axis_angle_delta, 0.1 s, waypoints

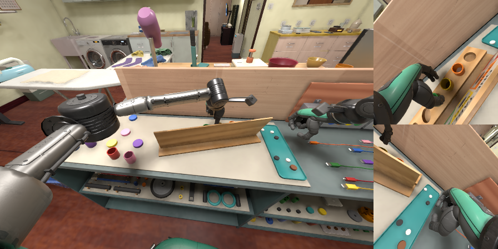R 559 -314 101, -4 1 -100, 98 21 -4, 10, tips 17 29 106, 18 64 108, 6 43 74, -10 40 66, -21 39 59. L 601 -19 88, -1 0 -100, -100 4 1, 46, tips 15 -16 124, 23 -77 125, 7 -77 125, -10 -42 61, -22 -39 55. Base. Head 12 34. Camera 159 17 465, 71 17 -68, 20 -98 -3

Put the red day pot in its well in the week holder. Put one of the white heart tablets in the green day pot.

right position: 1.9 0.5 -1.0; rotation: -0.01 0.05 -1.00 10.0; gripper: 1.0; thumb: 0.0 0.0 0.0; index: 0.0 0.1 0.0; middle: 0.0 0.0 0.0; ring: 0.0 0.0 0.0; little: 0.0 0.0 0.1
left position: -1.7 4.9 0.6; rotation: -0.05 0.20 0.98 0.8; gripper: 4.6; thumb: 0.0 0.0 0.0; index: 0.0 -0.1 0.0; middle: 0.0 0.0 0.0; ring: 0.0 0.1 0.4; little: 0.0 -0.1 0.1
base: 0.0 0.0 0.0
head: -0.7 -0.1
